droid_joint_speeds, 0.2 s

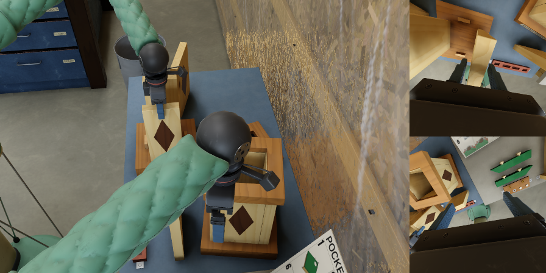R joints 103 36 -90 86 -80 98 -129, 871 -171 512, 0 0 -100, 0 -100 0, 110. L joints 111 65 -119 125 91 -77 -110, 625 332 291, 0 0 -100, 23 -97 0, 48. Torso joints 711. Camera 900 -590 1175, -10 67 -73, 99 12 -2

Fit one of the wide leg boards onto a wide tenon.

[0.00, 0.00, 0.00, -0.01, 0.00, 0.01, 0.00, 0.00, 0.25, -0.02, 0.08, 0.00, 0.27, -0.19, 0.22, 0.56, -0.007]
